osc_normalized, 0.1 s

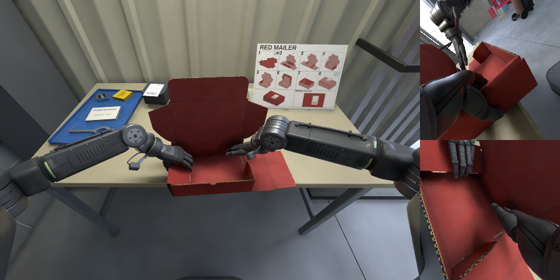R 480 -118 828, -25 -5 -97, 81 53 -24, 24, tips 46 88 62, 22 120 82, 4 128 86, -14 121 83, -33 103 72. L 473 110 813, 0 -11 -99, -2 99 -11, 52, tips 14 -12 105, 17 -79 104, 3 -73 105, -12 -77 102, -23 -78 90. Base. Head 0 47. Camera 132 0 1337, 68 0 -73, 0 -100 0

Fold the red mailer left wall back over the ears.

[-0.032, -0.040, 0.046, -0.004, -0.006, 0.121, 0.38, 0.000, 0.000, 0.000, 0.000, 0.000, 0.000, 0.000, 0.000, 0.000, 0.000, 0.000, 0.000, 0.000, 0.000, 0.000, 0.000, 0.000, 0.000, 0.000, 0.000, 0.000, 0.10, 0.000, 0.000, 0.000, 0.000, 0.000, 0.000, 0.000, 0.000, 0.000, 0.000, 0.000, 0.000, 0.000, 0.000, 0.000, 0.000, 0.000, 0.000, 0.000, 0.000]
